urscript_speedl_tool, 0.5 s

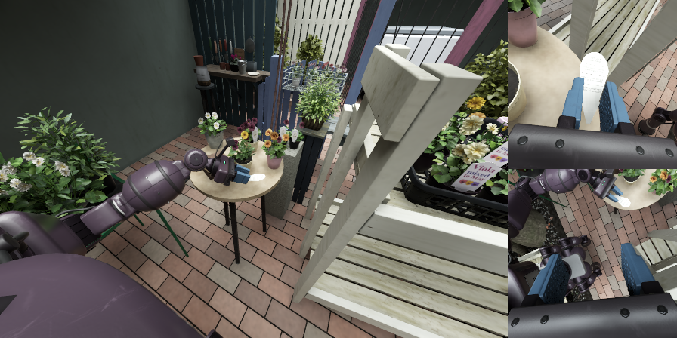R 97 -46 275, -46 86 21, 66 17 73, 66. L -31 418 430, 89 44 5, 10 -8 -99, 23. Camera 1240, 0 67 74, 100 0 0

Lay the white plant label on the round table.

speedl(in_tool([0.000, 0.000, 0.000, 0.00, 0.00, 0.00]), a=5) # right
rq_move(77) # right
speedl(in_tool([-0.100, -0.027, 0.015, 0.20, -0.30, 0.03]), a=5) # left
rq_move(206) # left
